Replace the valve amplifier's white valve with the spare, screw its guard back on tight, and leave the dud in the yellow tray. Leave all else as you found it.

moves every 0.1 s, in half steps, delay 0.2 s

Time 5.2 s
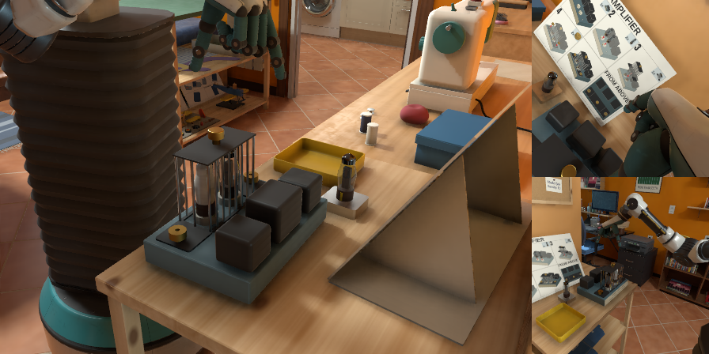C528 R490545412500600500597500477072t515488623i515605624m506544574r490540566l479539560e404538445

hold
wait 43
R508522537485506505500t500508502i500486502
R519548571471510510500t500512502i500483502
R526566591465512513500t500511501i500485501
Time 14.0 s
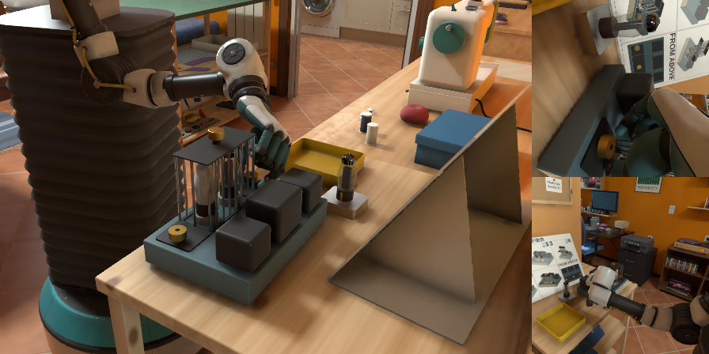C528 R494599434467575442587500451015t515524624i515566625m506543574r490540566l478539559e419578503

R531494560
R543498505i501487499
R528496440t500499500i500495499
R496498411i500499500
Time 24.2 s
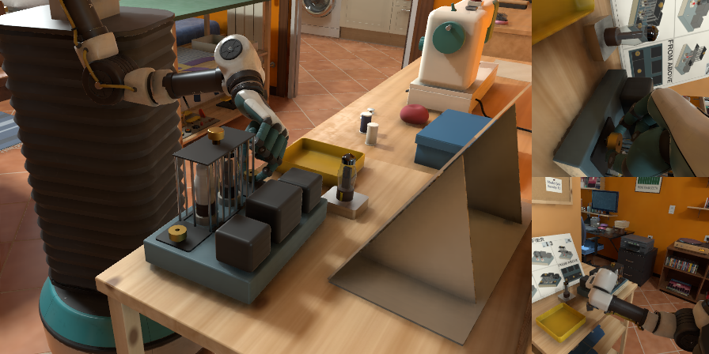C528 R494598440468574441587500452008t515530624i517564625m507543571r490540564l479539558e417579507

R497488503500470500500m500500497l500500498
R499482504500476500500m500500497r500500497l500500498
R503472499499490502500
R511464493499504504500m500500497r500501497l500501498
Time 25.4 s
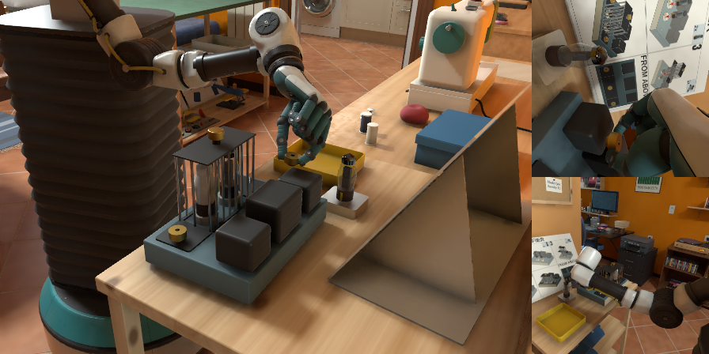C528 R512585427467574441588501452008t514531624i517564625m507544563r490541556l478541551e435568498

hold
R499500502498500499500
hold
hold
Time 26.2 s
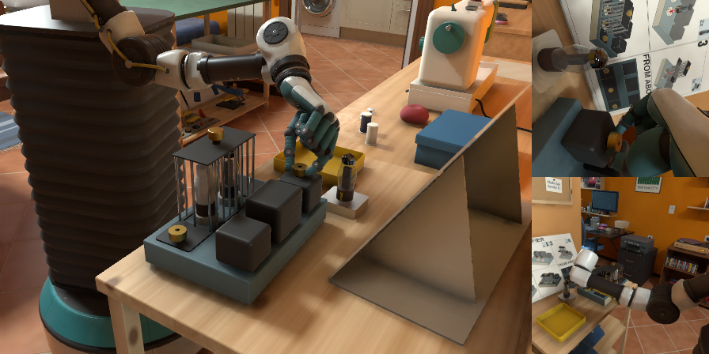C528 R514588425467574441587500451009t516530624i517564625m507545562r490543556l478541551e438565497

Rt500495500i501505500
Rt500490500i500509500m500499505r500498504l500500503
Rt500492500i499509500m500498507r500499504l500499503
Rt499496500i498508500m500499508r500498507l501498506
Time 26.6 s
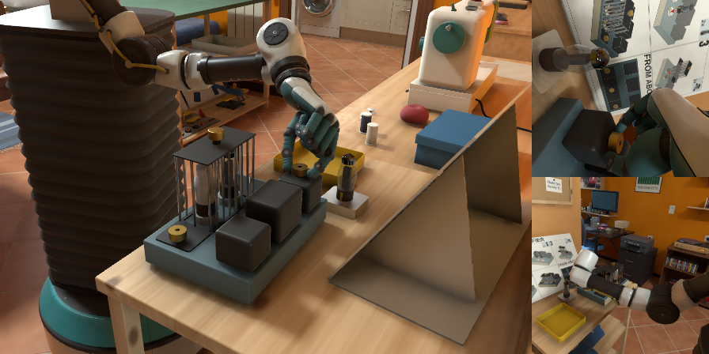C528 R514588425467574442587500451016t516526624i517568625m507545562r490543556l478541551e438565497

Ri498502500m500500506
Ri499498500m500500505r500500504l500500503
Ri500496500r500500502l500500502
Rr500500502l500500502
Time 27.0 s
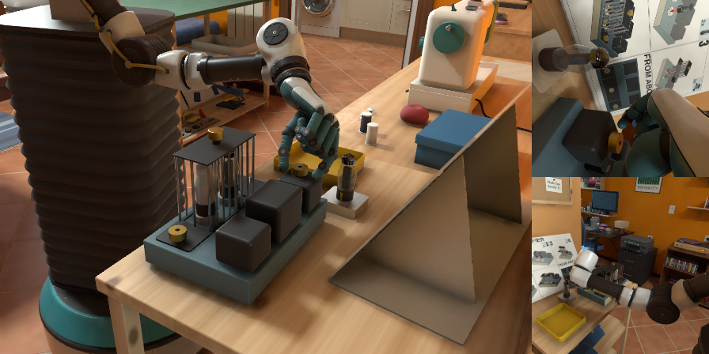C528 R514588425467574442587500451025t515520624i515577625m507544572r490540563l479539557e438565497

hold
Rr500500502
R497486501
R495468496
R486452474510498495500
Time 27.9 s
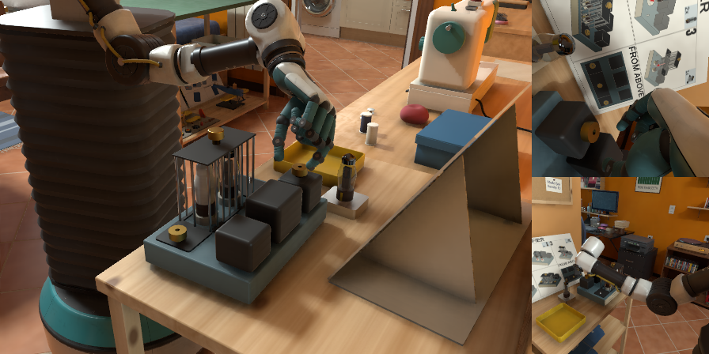C528 R511580417472582450588501453023t515520624i515573625m507543574r490541566l478539559e437563490

R438468409547496481500
R430476419546498481500
R417490431546500481500
R406506448542502477500
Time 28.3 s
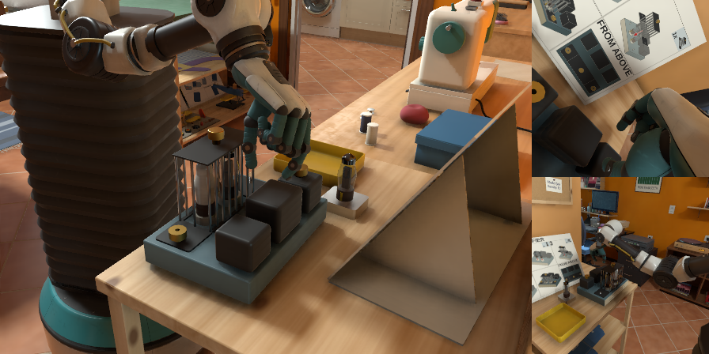C528 R500575398484596478590506457023t515520624i515573625m507543574r490541566l478539559e427553466

R400522472539504476500
R404538495534504476500
R416544514527504478500
R432550524522504480500
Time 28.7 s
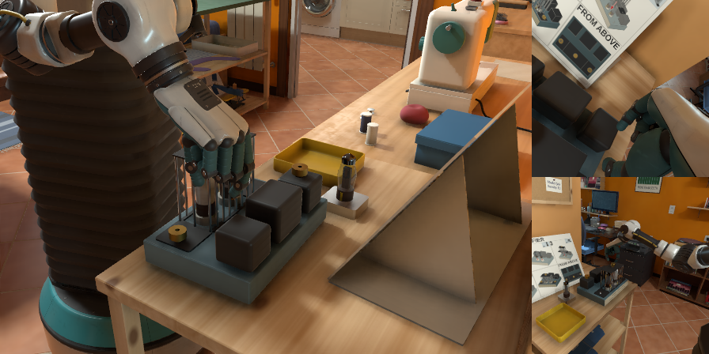C528 R482578389497600506590505457023t515520624i515573625m507543574r490541566l478539559e405544449

R448558530516504485500
R466560528512502490500
R482542519
hold
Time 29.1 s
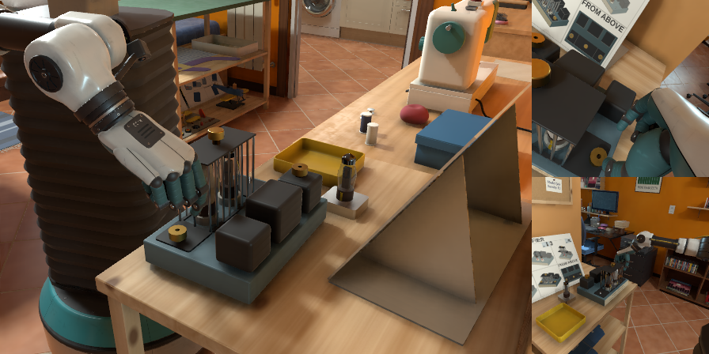C528 R470588393509598519590500456023t515520624i515573625m507543574r490541566l478539559e380533442

hold
hold
R495516496t500505500i500496500
R492534488501500498500
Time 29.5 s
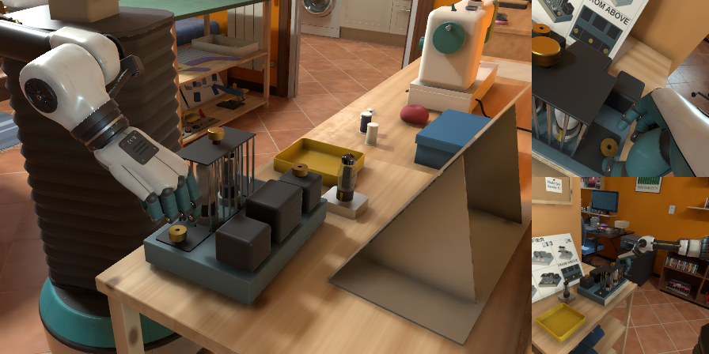C528 R469592395511597521590500456023t515520624i515573625m507543574r490541566l478539559e378533442

R488536485t500505500
R486524493500500500500t500503500i500496500
R490510533t500504499r500500499
R498500574t500501500r500499500
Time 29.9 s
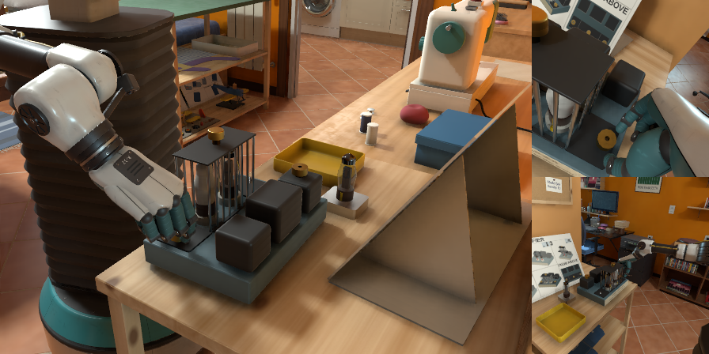C528 R468598392511597522590500456016t515525624i515569625m507543574r490541566l478539559e380537444

R520496561t501505499i501495499r500500499
R538498518t501510497i503481496m500500497r500500497l501500498
R536496460t501516496i502481495
R514496422t501513496i502487496m500500497r500500497l501501497
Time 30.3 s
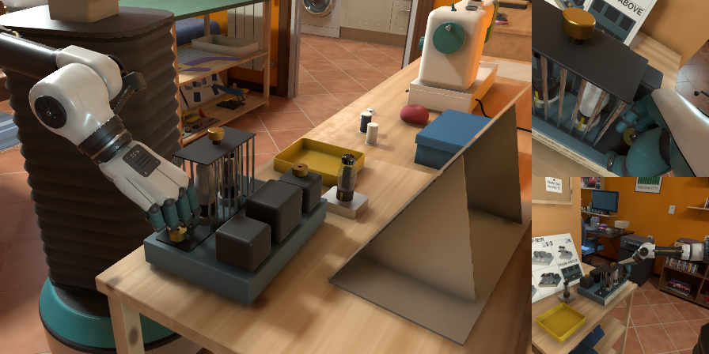C528 R469599401511597521590500456011t515529624i516567625m507543574r490540566l478539559e375535444

R485498431t497492502i498508503m499500502r500500502l500500502
R454498468t488490502i498513504r500500502l500500502
R444498513t480489503m500500502
R457498559t474487504m500500501r500500501
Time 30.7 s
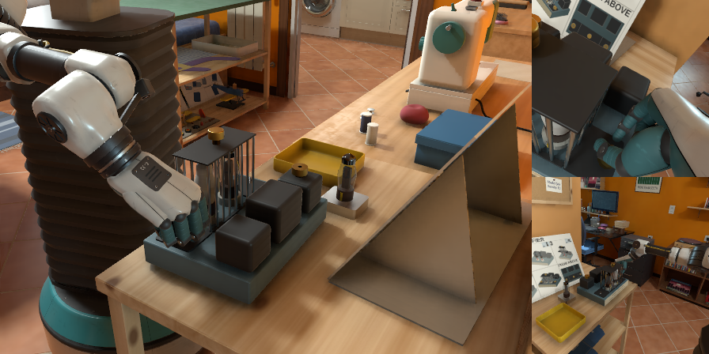C528 R473599392512596524590500456002t536534622i516559624m506543572r490540564l479540558e389543447

R495508577t477488502m500500501l500499501
R534502547t493498500
R544498497t501504499i502486498
R528494446t505505500i501492499
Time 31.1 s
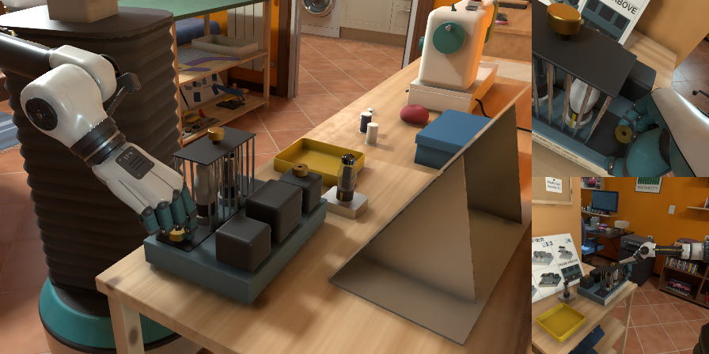C528 R468599399511597522589499455023t511522625i514576626m506543574r490540566l479539559e375534443

R500498423t504503500i500498500
R469498450t499506499i499501500
R454496498t495515498
R464496557i500501500
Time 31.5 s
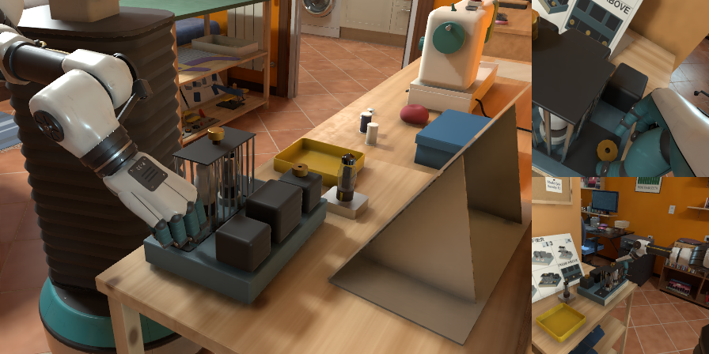C528 R471599390511597522590500456023t517517626i515565625m506543574r490540566l478539560e388543447

R492492591t500501500
R524494568
R544498520i502488499
R537496458i501492499
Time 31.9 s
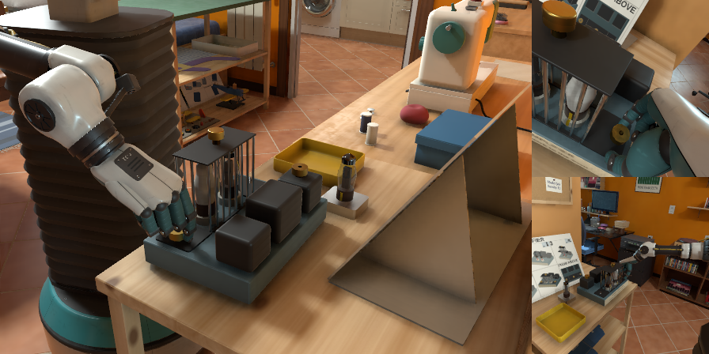C528 R467599399511597521590499456017t515528624i514577626m506544574r490540566l478539560e375533443

R513498419i500498500
R482498434
R456496475t494509498
R459494532t495514498
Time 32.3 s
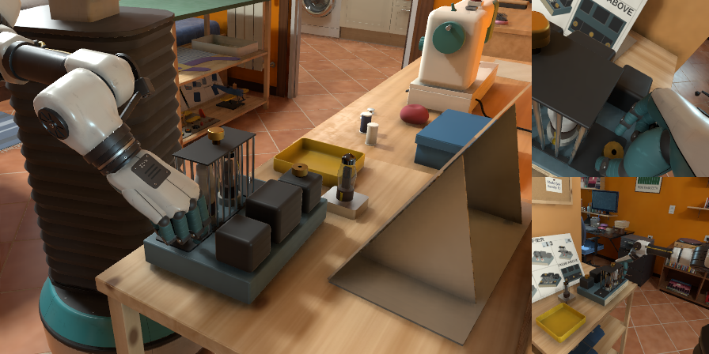C528 R472599392511597523590500456026t522514626i516566625m506543574r490540566l478539560e386543447

R480494582t499504499
R512494583t499500500
R539498544
R541498481i501488498
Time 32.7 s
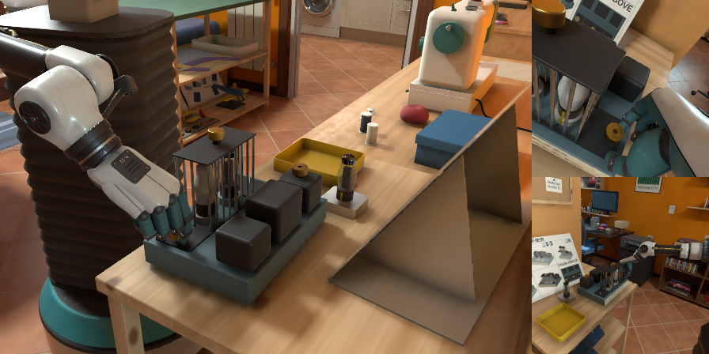C528 R467599397511597521590499456017t514529624i513579627m506544574r490540566l478539560e376534443

R524496430i500497499
R495498421i500499500
R465498457t495506499i500501500
R454496509t494515498
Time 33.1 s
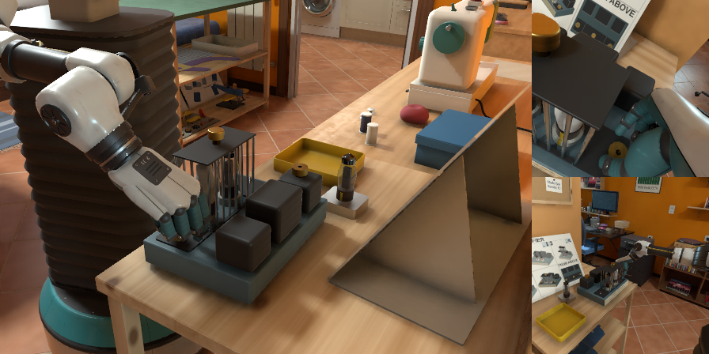C528 R473599393511597523590500456023t522516626i515566625m506543574r490540566l478539560e385543446

R470496566t499506499
R498492591t500501500
R529494560i500498500
R544498508i502487499
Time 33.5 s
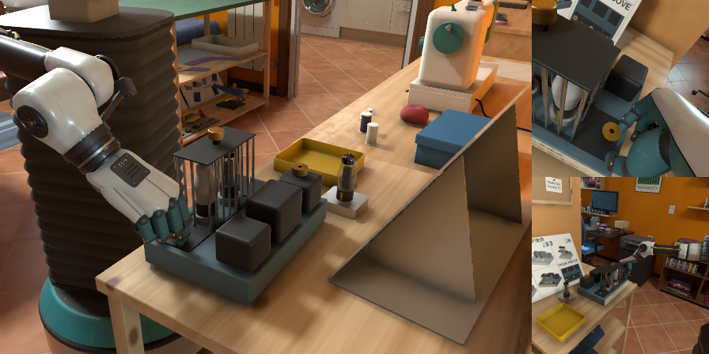C528 R466599395511597521590499456016t514528624i514575626m506544574r490540566l478539560e377536444

R532496448
R508498415i500499500
R475498440t499501500
R454496485t494512498
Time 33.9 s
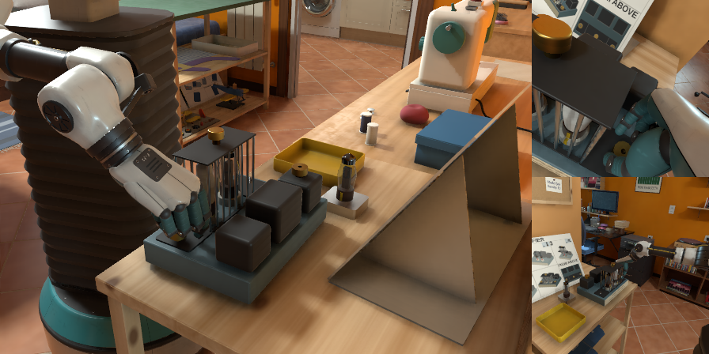C528 R473599395511597522590500456019t520521625i515566625m506543574r490540566l478539560e383542446

R462496546t498509498
R487494589t500502500
R519494577
R543498535i502490499
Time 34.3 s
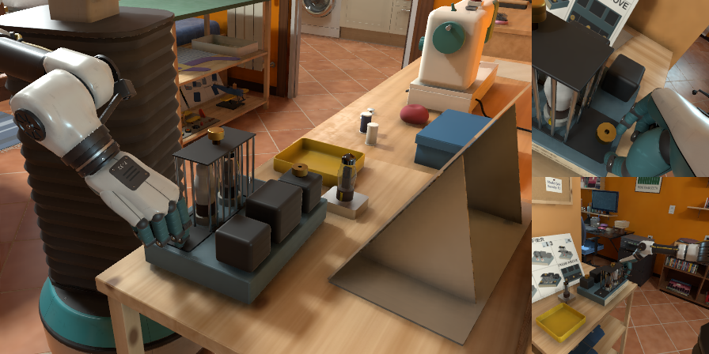C528 R466599394511597521590500456014t515528624i514570626m506543574r490540566l478539560e379537444

R540496468i501489499
R518496423i500497500
R486498427i499500500
R459496466i500501500
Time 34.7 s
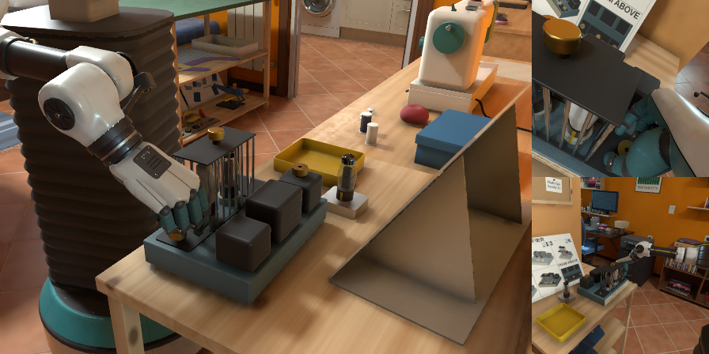C528 R473599396511597522590500456015t517525625i515566625m506543574r490540566l478539560e381541446

R456494520t494514498i500501500
R475496574t498504499
R506494588t500501500
R534496551
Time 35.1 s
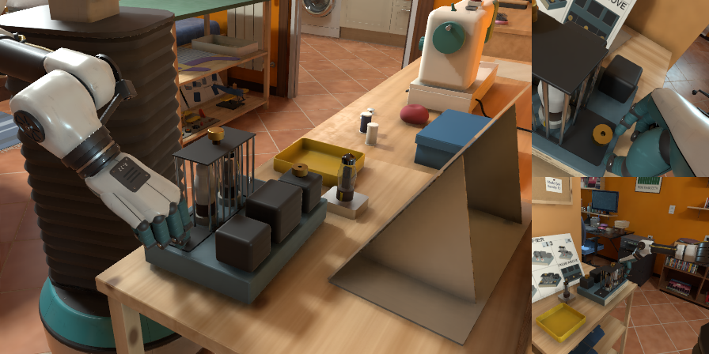C528 R466599392511597522590500456013t515527624i515567626m506544574r490540566l478539560e381538444

R542498496i502486498
R528496440i500495499
R502498420i500499500
R475498452t497503499
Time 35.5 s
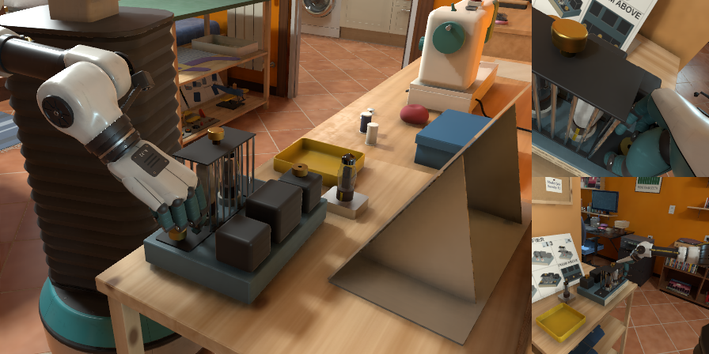C528 R472599398511597522590500456012t515527625i515566625m506543574r490540566l478539560e379539445

R459496496t494513498i500501500
R467498520t497509498
Rt499502500
R497494508t499500500
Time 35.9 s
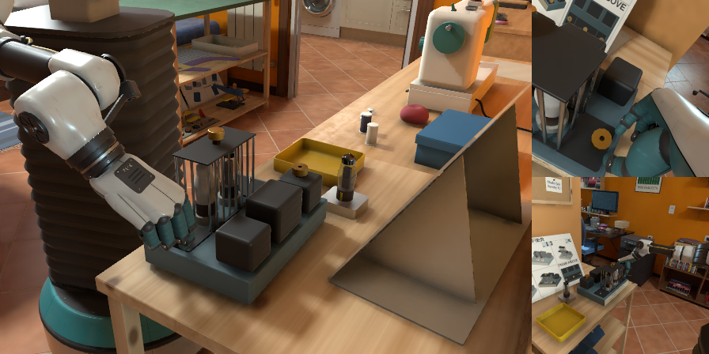C528 R467599391511597522590500456013t516527624i515567625m506543574r490540566l478539560e384540445

hold
Rt500499500
R500496523
R500492564
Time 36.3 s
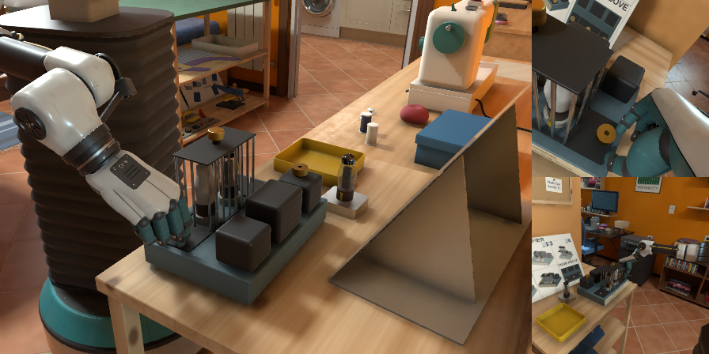C528 R467599392511597522590500456012t515527624i515567625m506544574r490540566l478539560e380537444

R513492569
R533496538i501492499
R539496480i501489499
R522496434i500497500
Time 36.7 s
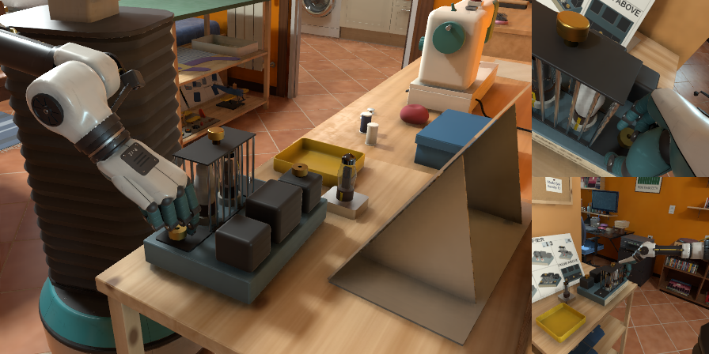C528 R468599401511597521590500456015t515527624i515571626m506543574r490540566l478539560e374533443

R496498424i499500500
R465498457i500501500
R455494507t494514498i500501500
R468496565t498507499
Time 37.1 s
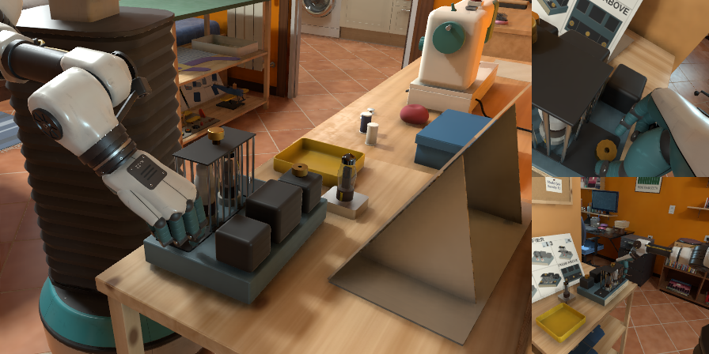C528 R471598390511597522590500456022t518517626i515566625m506543574r490540566l478539560e388542446

R498494591t500502500
R529496560
R544498508t500499500i502487498
R535496447t500499500i500495499
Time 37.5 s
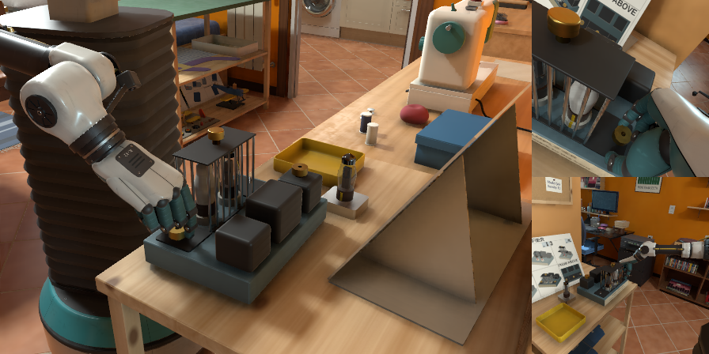C528 R468598400511597521590499456016t515528624i514575626m506543574r490540566l478539560e374532443

R509498418i500499500
R475498442
R452494485t494512499
R461494543497500501500t496512498
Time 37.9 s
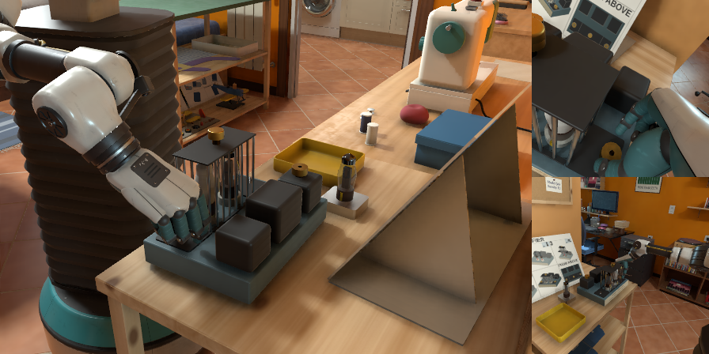C528 R472598391511597523590500456027t521513626i515567625m506543574r490540566l478539560e387543446

R487494587t499503499
R519494575500500500500t499500500
R541498532i502490499
R539496470i501490499
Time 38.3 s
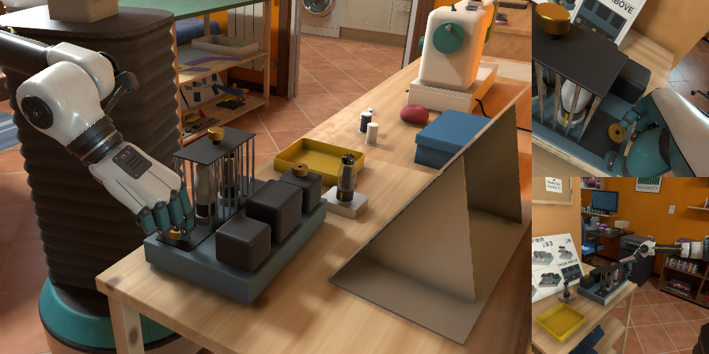C528 R467598398511597521590500456018t515528624i513578626m506544574r490540566l478539560e375533443

R519498424i500498500
R489500426
R459496466t494508499
R456494520t494515498
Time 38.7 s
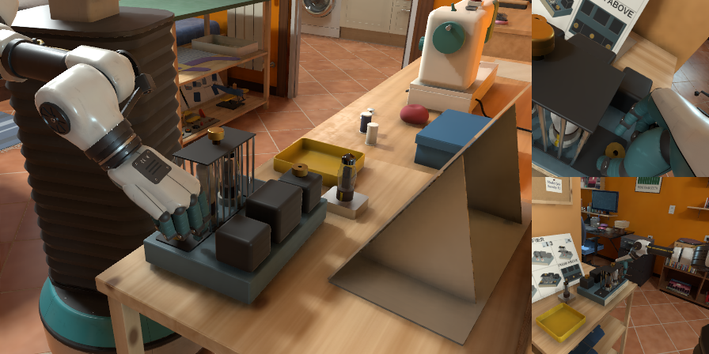C528 R472598392510597523590501456025t522514626i515566626m506543574r490540566l478539560e386542446

R475496574t499505499
R504494589t500501500
R532496552
R543498499i502487498
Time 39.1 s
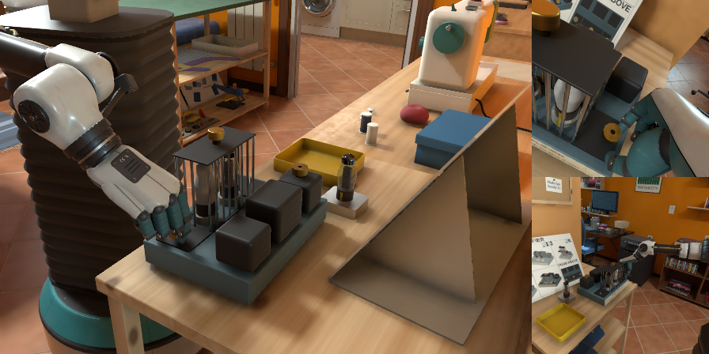C528 R466598396511597521589499455017t514528624i513577627m506544574r490540566l478539560e377534443

R531496443t500499500i500496499
R504498419i500499500
R471498445
R453494489t494513498
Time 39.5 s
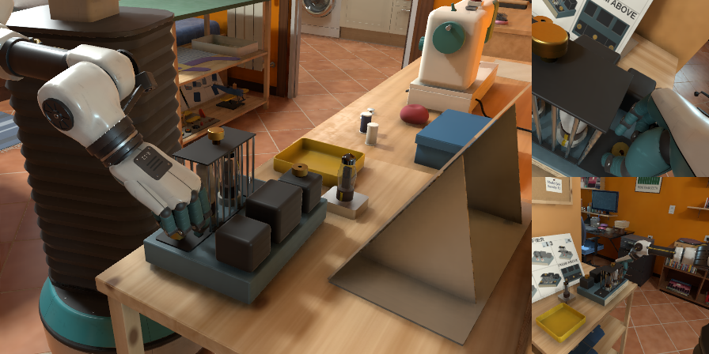C528 R473598394511597523590500456020t521520626i515566625m506543574r490540566l478539560e383542446

R462494550t497511498
R488494589t499503500
R520496573t499500500
R542500530
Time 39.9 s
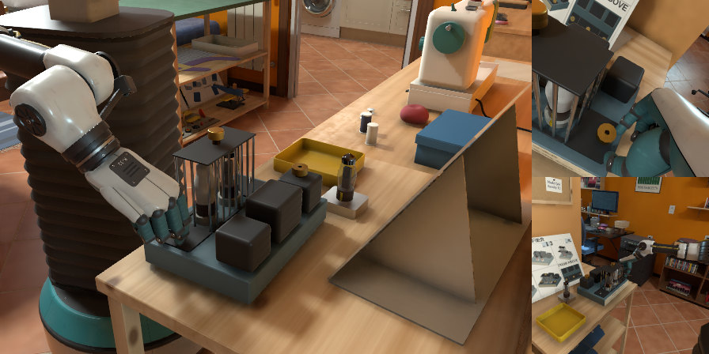C528 R466598394511597521590500455014t515528624i514571626m506544574r490540566l478539560e379536444

R538496467i501490498
R518496423i500498499
R489498426
R461496467t494508499i499501500
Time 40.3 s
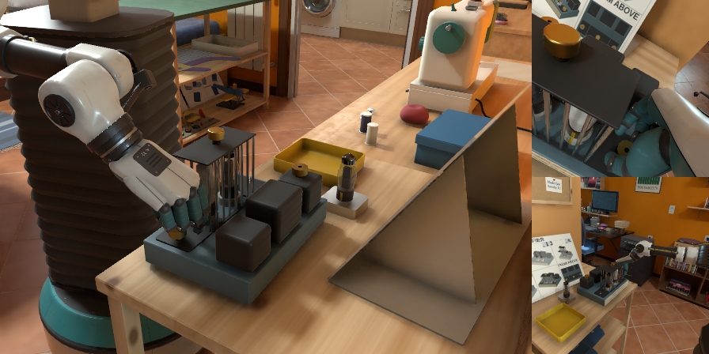C528 R472598396511597522590500456015t517525625i516566625m506543574r490540566l478539560e381540446

R456496522t496514498
R474496576t499504499
R505494589t500501500
R532496552i501496500
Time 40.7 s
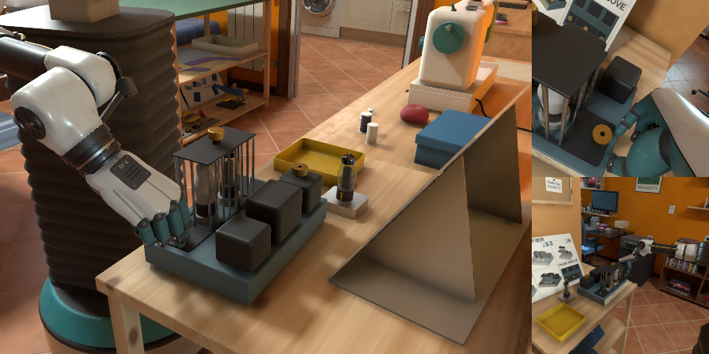C528 R466598392511597522590500456012t515528624i515566625m506543574r490540566l478539560e381538444

R541498494t501499501i502488499
R530496441t500499500i500497500
R505498417
R473498445
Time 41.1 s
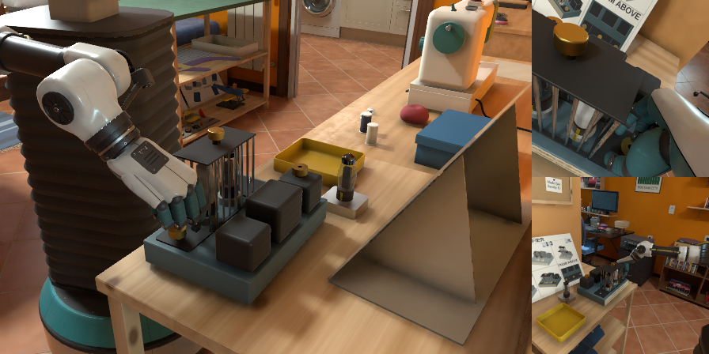C528 R472598398511597521590500456012t515527625i515566625m506543574r490540566l478539560e378539445

R457496490t494513498
R474498531t499506499
R505494544t500502500
R517494534
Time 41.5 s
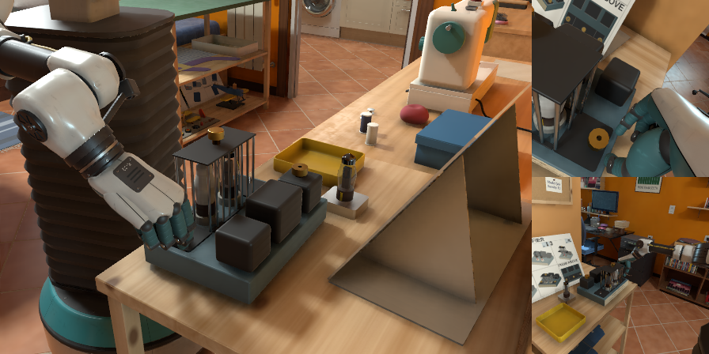C528 R467598390510597522590500456013t515526624i515566626m506543574r490540566l478539560e384540445

hold
Rt500499500
R499496502
hold
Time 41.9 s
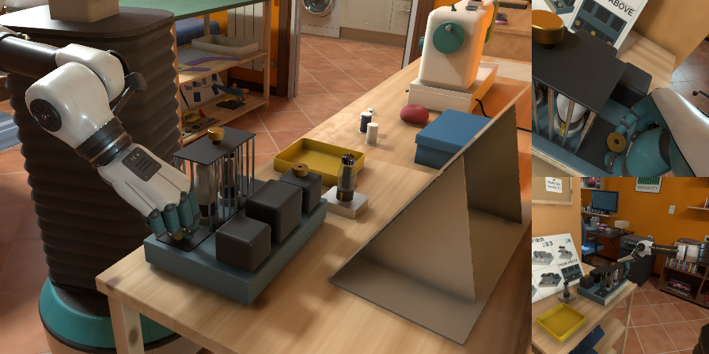C528 R470598395511597521590500456013t515527624i515567626m506543574r490540566l478539560e380538445

Rt501505500i501494500
hold
Rt500502500i500499499
Rt501510497i501488496m500500499r500500499l501501499
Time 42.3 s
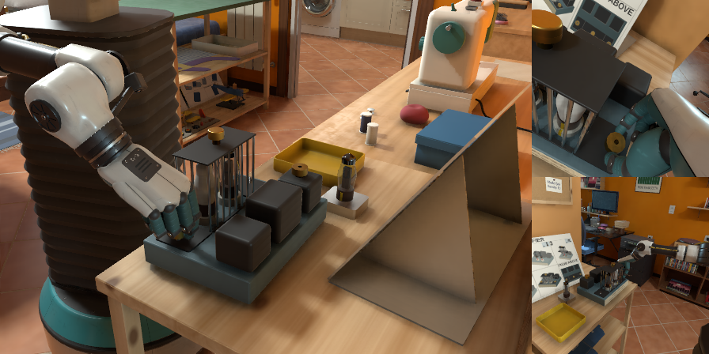C528 R469598395511597522590500456012t515528624i515566626m506543574r490540566l478539560e380538445

Rt502522492i503477491m500500497r500500497l501500497
Rt504532487i506468486
R499496502500494500500m500500497r500500497l501500497
R499494502500480500500m500500497r500500497l501500497
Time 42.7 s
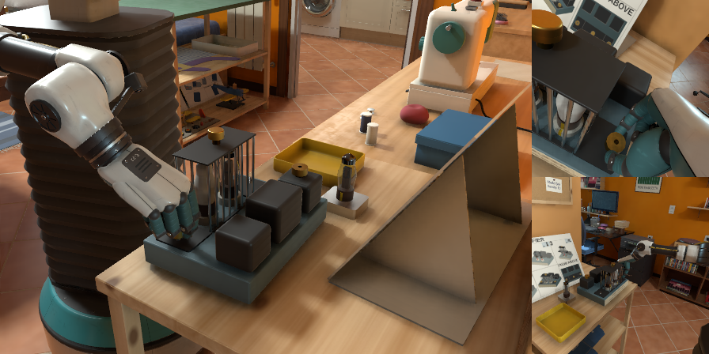C528 R469598395511597522590500456009t515529624i515564625m506544573r490540564l479539558e380538445

R501490503500470500500m500500497
R503486503500470500500m500500497r500500497l500500498
R504478501500478500500m500500497r500501497l500500498
R508470496497490501500
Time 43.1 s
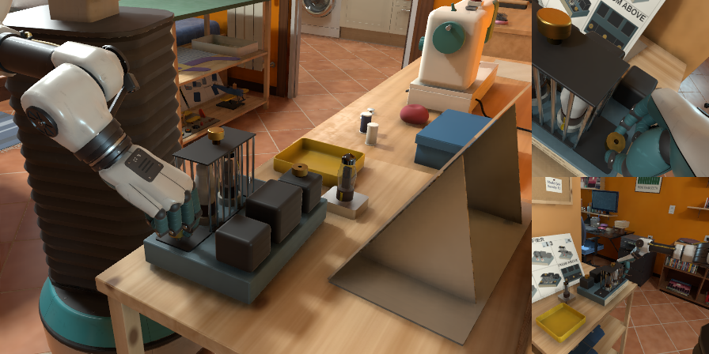C528 R470597395507597523595500469009t515530624i515563625m506544569r490540561l479539555e384539445

R519454490497500501500m500500497r500501498l500501498
R537434480495506502500
R560430471497514501500t503531487m500500497r500501498
R579452471503528499500
